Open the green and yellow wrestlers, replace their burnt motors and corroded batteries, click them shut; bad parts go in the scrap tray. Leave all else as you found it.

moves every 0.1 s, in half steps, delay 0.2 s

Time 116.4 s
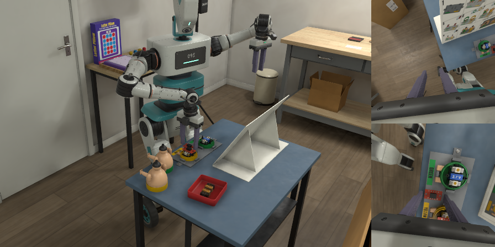C528 R511741647500600500579500438069e440655630 L602669724500600500423500436042e618627793

hold
R500502500500498500486
hold
hold
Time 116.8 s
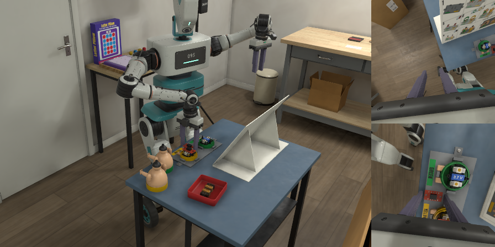C528 R511742647500600500579500438069e440656630 L602669724500600500423500436042e618627793

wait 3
R500502500500500500495
hold
hold
R502478500
R506454501
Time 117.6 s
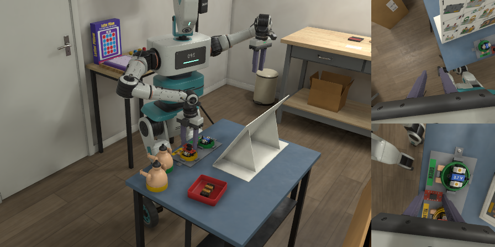C528 R511742647500600500579500439059e440656630 L602669724500600500423500436042e618627793

R528440508500502500500
R557438516
R576456520e579478497
R585480522e586484501
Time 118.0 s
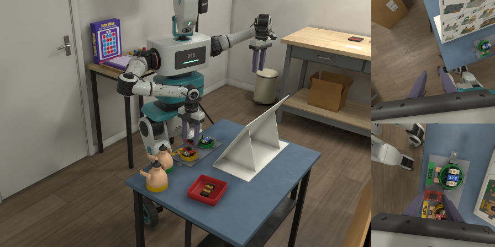C528 R513734648500600500579500438058e442653630 L602669724500600500423500436042e618627793

R568504518
R541518511
R520514506
hold
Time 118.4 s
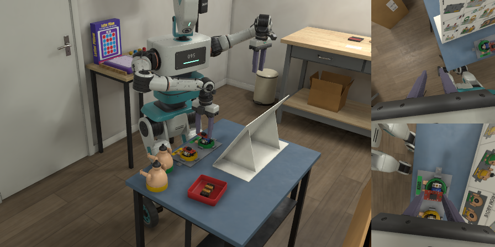C528 R530729652499600500579501438058e459650630 L602669724500600500423500436042e618627793

hold
hold
hold
R500504500
R500508500
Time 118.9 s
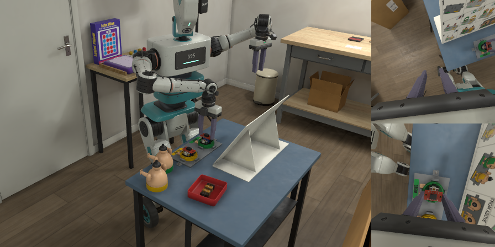C528 R532730653500600500579500438058e462651631 L602669724500600500423500436042e618627793

R500512500
R500512500
R500512500
hold
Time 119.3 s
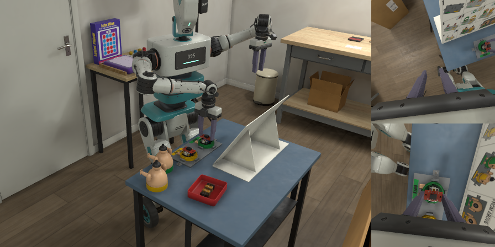C528 R532732653500600500579500438058e462652631 L602669724500600500423500436042e618627793

hold
R500502500500500500510
hold
hold
hold
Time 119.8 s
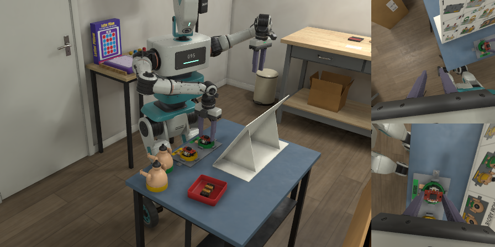C528 R532733653500600500579500438058e462652631 L602669724500600500423500436042e618627793

hold
hold
R498476498
R492452494500500500540
R469450472500500500540
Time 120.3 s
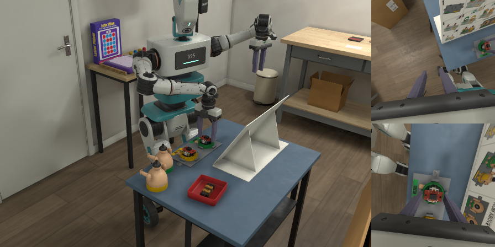C528 R532734653500600500579500438069e462652631 L602669724500600500423500436042e618627793

R443458447500500500522
R432468433
R427474432e419486504
R427478432e418488508
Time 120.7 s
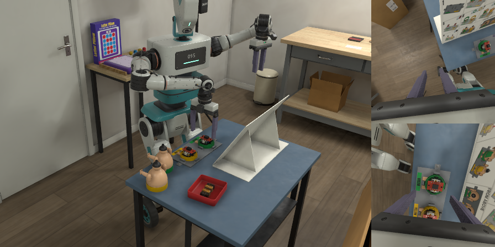C528 R525724647500600500579500438112e453648630 L602669724500600500423500436042e618627793

R427478432e427492512
R427478430
R427478430
R427476430
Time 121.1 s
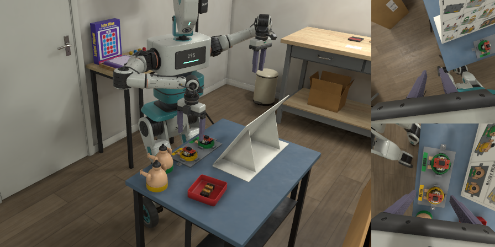C528 R510718631501600500579499438112e434646631 L602669724500600500423500436042e618627793

R427476430
R427478432
R432480435e465496516
R443482447e476494512
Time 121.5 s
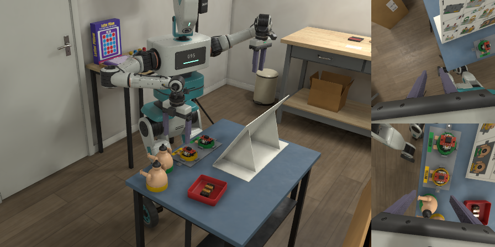C528 R493713616500600500579500438112e420647635 L602669724500600500423500436042e618627793

R461486462e485498507
R479496480e495496503
R492500494e500500500
R500498500500500500500
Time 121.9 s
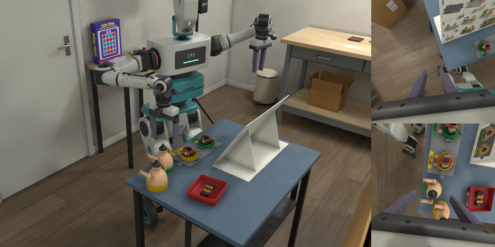C528 R481709604500600500579500438112e414646638 L602669724500600500423500436042e618627793

hold
R500504500
R502526500
R502554500
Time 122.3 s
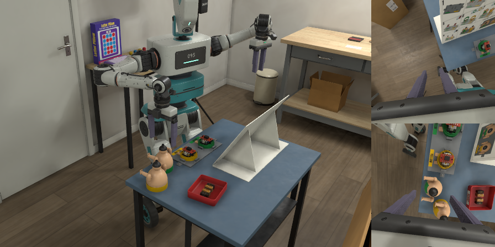C528 R480709603500600500579500438112e414646638 L602669724500600500423500436042e618627793

R502580500
R500596500
R500596500e505522497
R500588500e507514494
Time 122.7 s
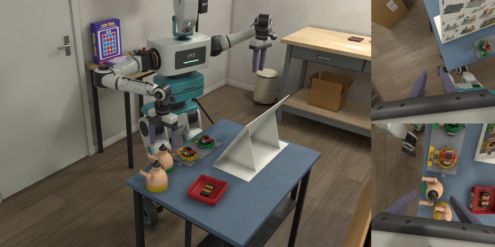C528 R480720603500600500579500438112e414649638 L602669724500600500423500436042e618627793

R500570502e509514496
R500550500e507514496
R500526500e502508500
R500508500e500504500
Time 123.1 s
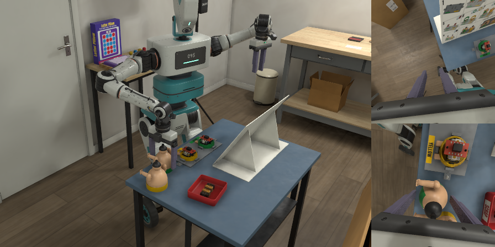C528 R480739603500600500579500438112e416654637 L602669724500600500423500436042e618627793

hold
R500500500500500500470
hold
hold
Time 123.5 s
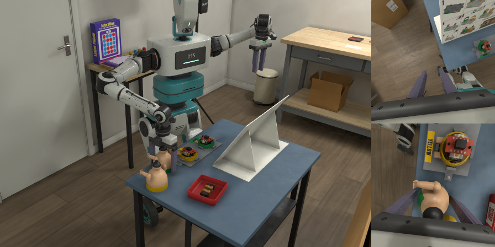C528 R480743603500600500579500438112e416655637 L602669724500600500423500436042e618627793

hold
hold
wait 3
R508478506
R518454516
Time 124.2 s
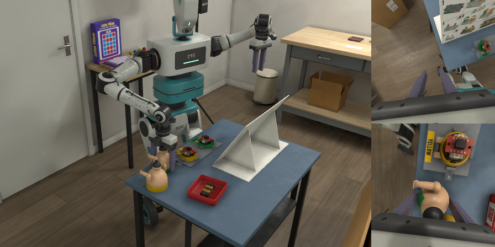C528 R480742603500600500579500438091e416655637 L602669724500600500423500436042e618627793

R537440537
R555438553
R565440561
R567442563
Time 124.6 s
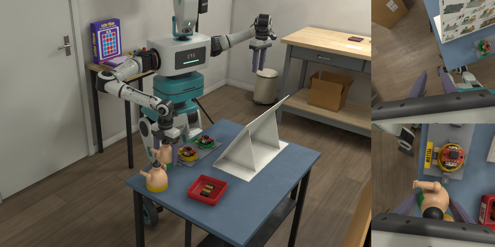C528 R485734607501600500579500438091e417653637 L602669724500600500423500436042e618627793

R568444565e546476484
R568446565e552472484
R568446565e556474485
R570448564e565474487
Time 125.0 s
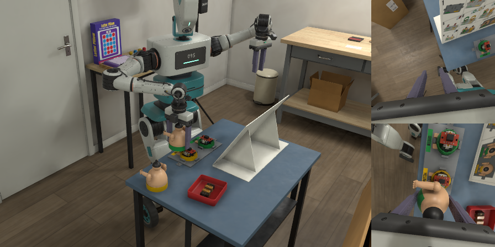C528 R499721621500600500579500438091e425648633 L602669724500600500423500436042e618627793

R570452566e570472491
R573462568e574476494
R573484570e579484497
R573510568
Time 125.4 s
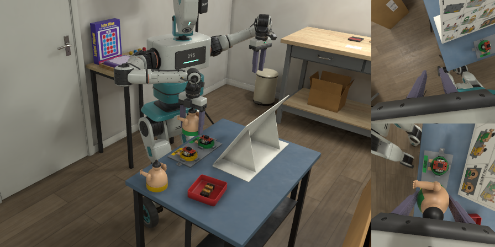C528 R515710636500600500579500438091e440642631 L602669724500600500423500436042e618627793

R557548553
R539580536
R520592518
R508588506e514540499
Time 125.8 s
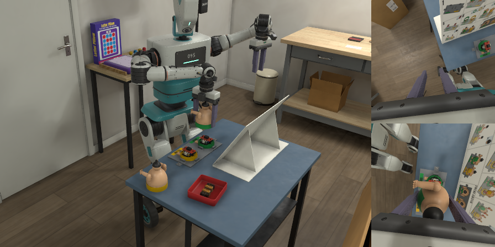C528 R529712650499600500579500438091e457642631 L602669724500600500423500436042e618627793

R500572502e504530499
R500552500e506524501
R500528500e502514500
R500508500500502500500
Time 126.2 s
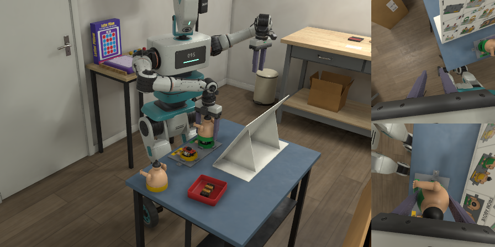C528 R532731653500600500579500438091e462650631 L602669724500600500423500436042e618627793

hold
R500498500
hold
hold
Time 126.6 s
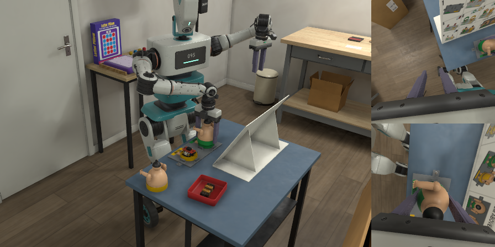C528 R532735653500600500578500438091e462652631 L602669724500600500423500436042e618627793

R500500500
R500502500
R500508500
R500510500
R500506500
hold
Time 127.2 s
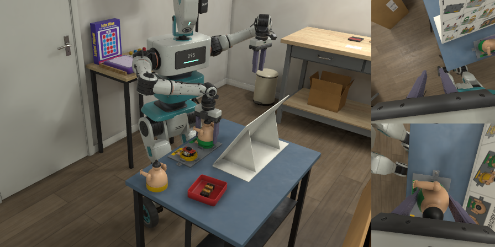C528 R532735653500600500578500438091e462653631 L602669724500600500423500436042e618627793

hold
R500502500
R500504500500500500510
hold
hold
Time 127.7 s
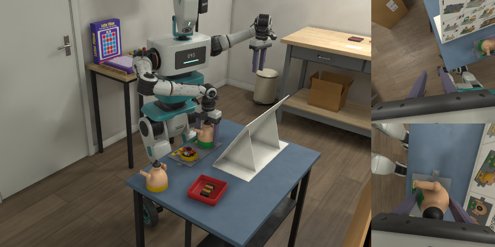C528 R532736653500600500578500438091e462653631 L602669724500600500423500436042e618627793

hold
R500502500
R500508500
R500516500
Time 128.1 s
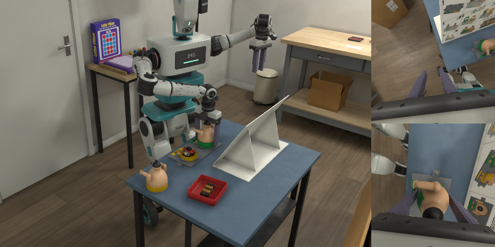C528 R532737653500600500578500438101e462653631 L602669724500600500423500436042e618627793

R500528500
R500536500
R498538500
R494536501
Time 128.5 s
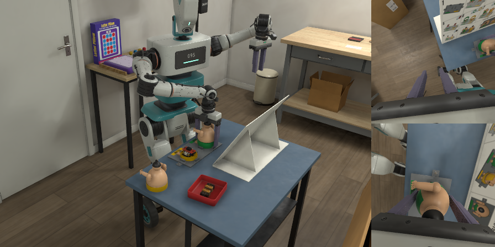C528 R533739653501600500578500438101e462655631 L602669724500600500423500436042e618627793

R494520501
R494504501
R496494501
R498486500500500502481
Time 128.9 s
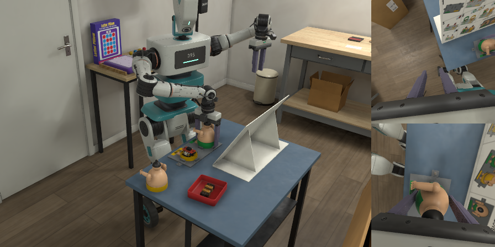C528 R533739653502600500578499438101e462655631 L602669724500600500423500436042e618627793

hold
hold
hold
hold
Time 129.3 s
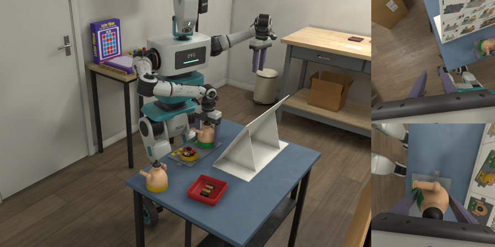C528 R532737653500600500578500438101e462654631 L602669724500600500423500436042e618627793

hold
R500498498
R500496498
R502494500
R502492500
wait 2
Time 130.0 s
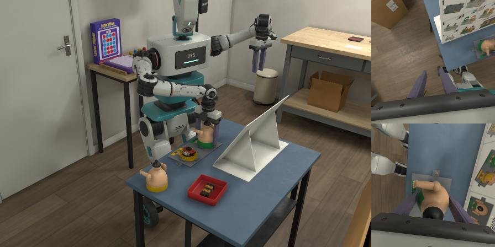C528 R532737653500600500578500438091e462654631 L602669724500600500423500436042e618627793

R500496500
R500498500500500500521
R500498500
hold
hold
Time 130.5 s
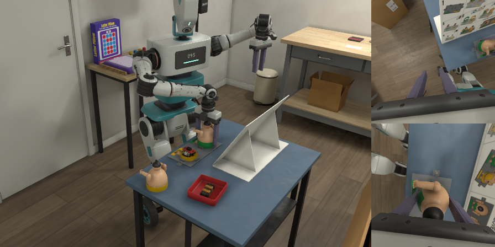C528 R532737653500600500578500438091e462654631 L602669724500600500423500436042e618627793

hold
hold
hold
hold
hold
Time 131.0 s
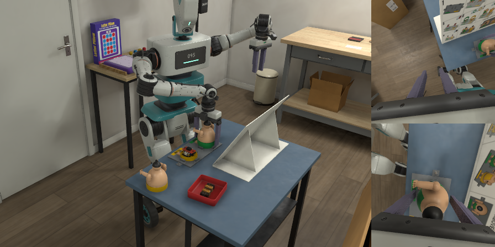C528 R532737653500600500578500438112e462654631 L602669724500600500423500436042e618627793

R500474500
R500446500e498466500
R500420500
R497408495
R476426466
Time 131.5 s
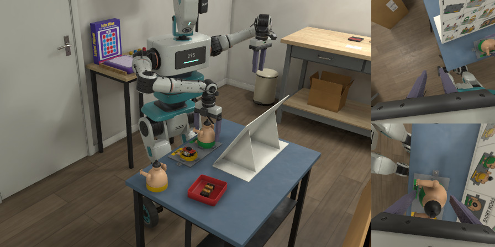C528 R532729653500600500578500438112e462651630 L602669724500600500423500436042e618627793

R453454437
R441476419
R440490413e429496502
R440494413
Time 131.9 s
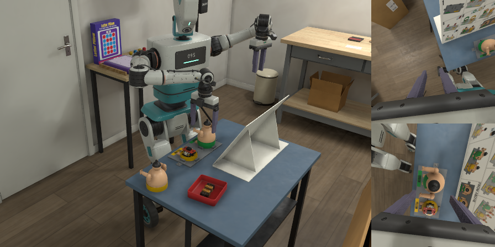C528 R525714643500600500578500438112e453644630 L602669724500600500423500436042e618627793

R440494413
R438494414
R438494414498498500500
R437494412e461498509
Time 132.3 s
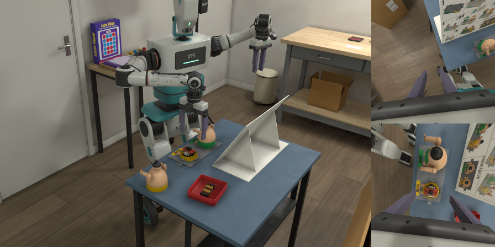C528 R512713624500600501578500438112e439644631 L602669724500600500423500436042e618627793

R437494412
R440492413
R440494413
R438494414
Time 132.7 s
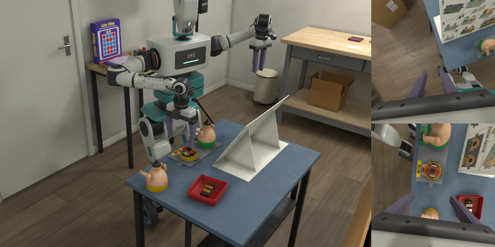C528 R498711604500600501579500438112e429645632 L602669724500600500423500436042e618627793

R438494414
R440494413e508492498
R442494417
R452492433
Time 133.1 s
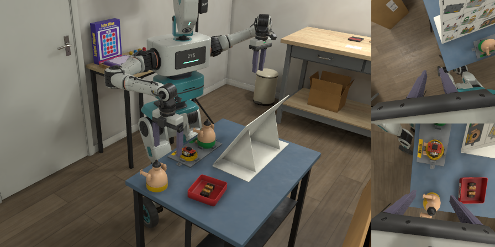C528 R485710585500600501579500438112e427646633 L602669724500600500423500436042e618627793

R467496452
R484498473
hold
R500500500
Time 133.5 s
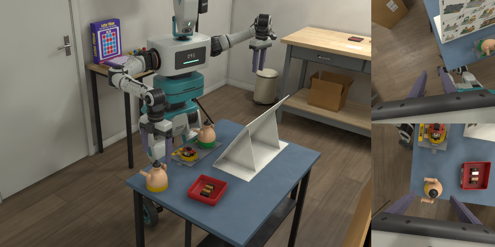C528 R475709571501600501579500438112e431645632 L602669724500600500423500436042e618627793

hold
R500504500
R500526498
R500552498
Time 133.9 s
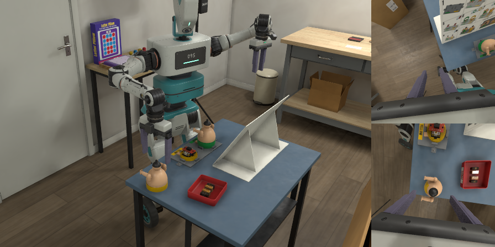C528 R475709571500600500579500438112e431645632 L602669724500600500423500436042e618627793

R500578498
R502596500
R502598500e506534499
R500588500e511528495
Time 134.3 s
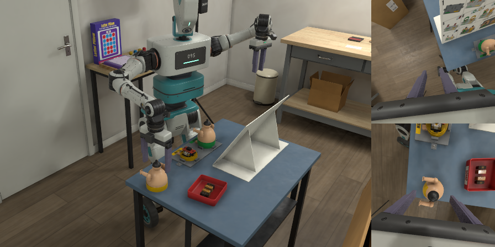C528 R475722571500600500579500438112e431650632 L602669724500600500423500436042e618627793

R500570500
R500552500
R500526500
hold
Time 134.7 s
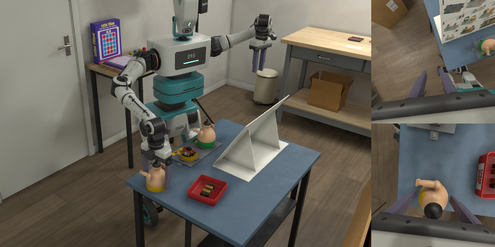C528 R475740571500600500579500438112e433657631 L602669724500600500423500436042e618627793

R500500500
R500500500500500500470
hold
hold
hold
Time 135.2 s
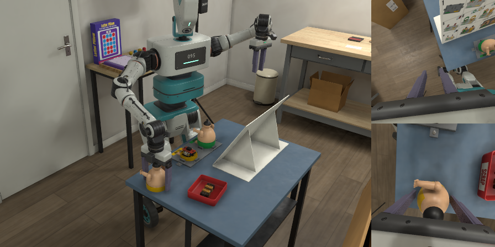C528 R475743571500600500579500438112e434658631 L602669724500600500423500436042e618627793

hold
hold
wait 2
R506478507
R513456520
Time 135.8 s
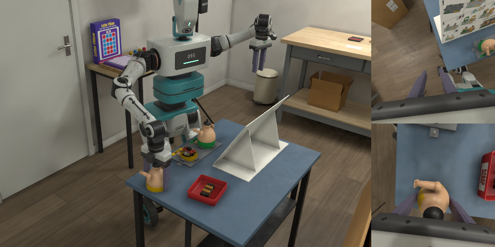C528 R475742571500600500579500438091e434658631 L602669724500600500423500436042e618627793

R531452546
R547462573
R556468584e479480505
R558472585e492484502
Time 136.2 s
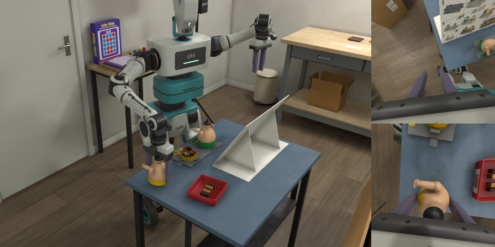C528 R478735576500600500579500438091e429655632 L602669724500600500423500436042e618627793

R559474587e502488500
R559474587e506486499
R557474588
R557472588
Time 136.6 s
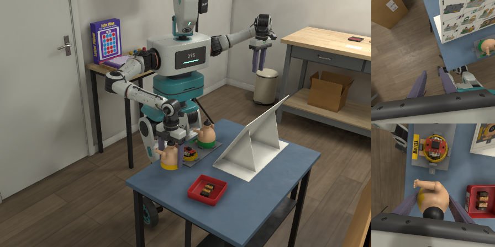C528 R491729595500600499579499438091e426652633 L602669724500600500423500436042e618627793

R559474587
R556484584
R543516562
R525550537e523512495
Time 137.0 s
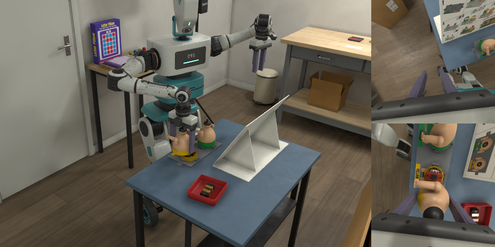C528 R503723615500600499579500438091e430649632 L602669724500600500423500436042e618627793

R512560518
R503550505
R500528500
hold
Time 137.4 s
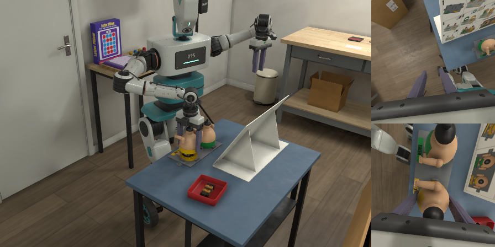C528 R510731625500600500579500438091e436651631 L602669724500600500423500436042e618627793

hold
R498500500
R498504500
R500508500
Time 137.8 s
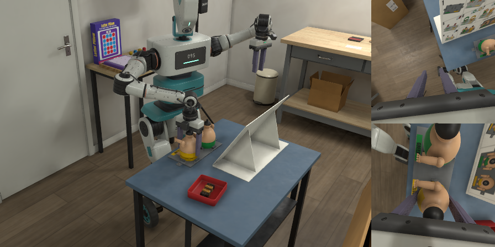C528 R510735625500600500579500438091e436653631 L602669724500600500423500436042e618627793

R500508500
R500506500
hold
hold
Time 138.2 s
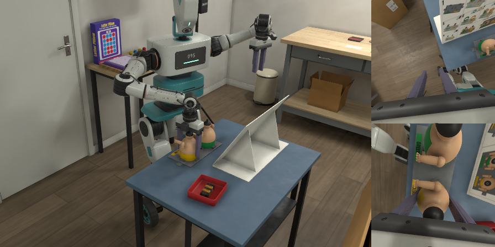C528 R510736625500600500579500438091e436654631 L602669724500600500423500436042e618627793

hold
R500500500
R500504500500500500510
hold
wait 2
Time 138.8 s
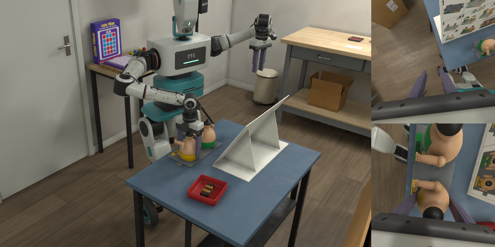C528 R510737625500600500579500438091e436654631 L602669724500600500423500436042e618627793

hold
R500506500
R500516500
R500530500
R500536500
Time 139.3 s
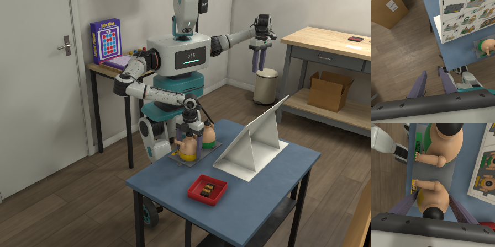C528 R510737625500600500579500438101e436654631 L602669724500600500423500436042e618627793

R494540501
R492536502
R492520502
R492504502
